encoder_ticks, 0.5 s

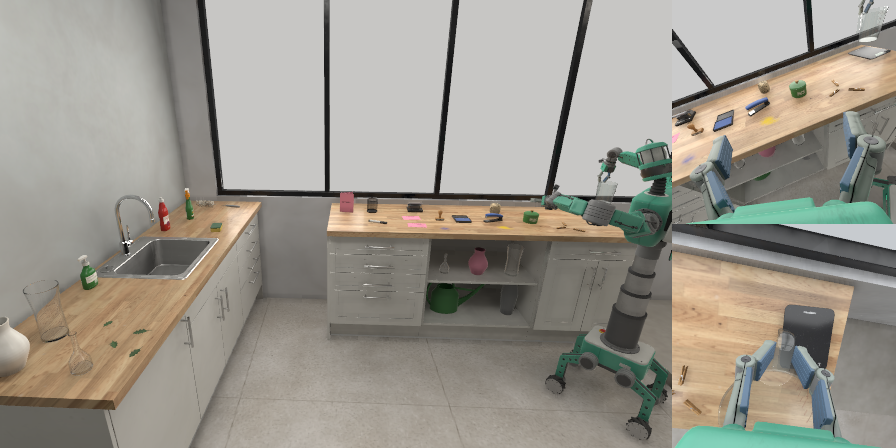R joints 154 72 35 75 94 88 42, 473 -726 1181, 20 -19 -96, -72 -69 -1, 23. L joints 148 69 35 126 -29 -13 130, 491 229 1209, 53 -79 -32, -83 -55 -4, 116. Torso joints 361. Base. Camera -328 2540 1874, 70 -62 -35, -66 -75 1
3804,2866,2441,2906,3114,3055,2521,23,3731,2829,2447,3479,1717,1904,3524,116,361,0,0,2048

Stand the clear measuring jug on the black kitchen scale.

3676,2846,2446,2682,3172,2961,2331,0,3731,2830,2447,3479,1716,1903,3523,116,361,0,0,2048
